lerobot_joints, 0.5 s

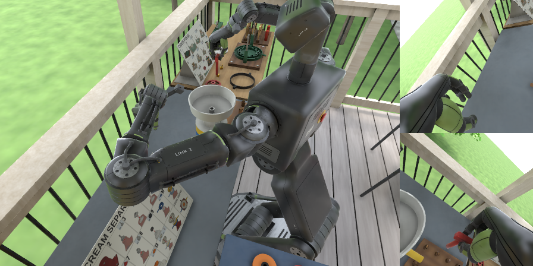R joints 99 52 -72 123 81 -83 48, 431 -140 420, 0 0 -100, 91 41 0, 1, tips 15 35 124, 17 57 125, 6 45 63, -10 42 56, -22 42 51. L joints 107 75 -104 130 67 -64 51, 423 257 311, -1 0 -100, -98 18 1, 33, tips 15 -22 124, 23 -70 125, 6 -71 125, -10 -40 66, -21 -39 60. Torso joints 446. Base. Camera -175 636 964, 47 -51 -72, -74 -67 -1
{"right_j1.pos": 98.6, "right_j2.pos": 52.3, "right_j3.pos": -72.0, "right_j4.pos": 122.8, "right_j5.pos": 80.7, "right_j6.pos": -82.5, "right_j7.pos": 47.6, "right_grip.pos": 1, "right_thumb_x.pos": 15.2, "right_thumb_y.pos": 34.6, "right_thumb_z.pos": 123.7, "right_index_x.pos": 16.7, "right_index_y.pos": 57.1, "right_index_z.pos": 125.3, "right_middle_x.pos": 6.3, "right_middle_y.pos": 44.6, "right_middle_z.pos": 63.0, "right_ring_x.pos": -10.0, "right_ring_y.pos": 42.2, "right_ring_z.pos": 56.2, "right_little_x.pos": -21.9, "right_little_y.pos": 41.7, "right_little_z.pos": 50.8, "left_j1.pos": 107.0, "left_j2.pos": 74.5, "left_j3.pos": -103.7, "left_j4.pos": 130.4, "left_j5.pos": 67.5, "left_j6.pos": -64.2, "left_j7.pos": 51.5, "left_grip.pos": 35, "left_thumb_x.pos": 14.8, "left_thumb_y.pos": -22.3, "left_thumb_z.pos": 124.3, "left_index_x.pos": 23.4, "left_index_y.pos": -70.4, "left_index_z.pos": 124.9, "left_middle_x.pos": 6.0, "left_middle_y.pos": -71.1, "left_middle_z.pos": 125.2, "left_ring_x.pos": -10.0, "left_ring_y.pos": -40.0, "left_ring_z.pos": 65.8, "left_little_x.pos": -21.0, "left_little_y.pos": -38.7, "left_little_z.pos": 60.0, "t1.pos": 446.4, "forward.pos": 0.0, "left.pos": 0.0, "turn_left.pos": 0.0}

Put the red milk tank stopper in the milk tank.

{"right_j1.pos": 107.8, "right_j2.pos": 29.6, "right_j3.pos": -72.6, "right_j4.pos": 126.7, "right_j5.pos": 82.5, "right_j6.pos": -91.5, "right_j7.pos": 74.4, "right_grip.pos": 0, "right_thumb_x.pos": 17.8, "right_thumb_y.pos": 49.7, "right_thumb_z.pos": 118.7, "right_index_x.pos": 18.9, "right_index_y.pos": 42.5, "right_index_z.pos": 119.7, "right_middle_x.pos": 6.3, "right_middle_y.pos": 44.1, "right_middle_z.pos": 63.5, "right_ring_x.pos": -10.4, "right_ring_y.pos": 41.7, "right_ring_z.pos": 56.9, "right_little_x.pos": -21.6, "right_little_y.pos": 41.7, "right_little_z.pos": 50.7, "left_j1.pos": 107.0, "left_j2.pos": 74.5, "left_j3.pos": -103.7, "left_j4.pos": 130.4, "left_j5.pos": 67.5, "left_j6.pos": -64.1, "left_j7.pos": 51.5, "left_grip.pos": 35, "left_thumb_x.pos": 14.9, "left_thumb_y.pos": -22.3, "left_thumb_z.pos": 124.4, "left_index_x.pos": 23.5, "left_index_y.pos": -70.4, "left_index_z.pos": 125.0, "left_middle_x.pos": 5.9, "left_middle_y.pos": -71.9, "left_middle_z.pos": 125.1, "left_ring_x.pos": -10.0, "left_ring_y.pos": -40.2, "left_ring_z.pos": 64.9, "left_little_x.pos": -20.7, "left_little_y.pos": -38.6, "left_little_z.pos": 60.1, "t1.pos": 446.3, "forward.pos": 0.2, "left.pos": 0.0, "turn_left.pos": 0.0}
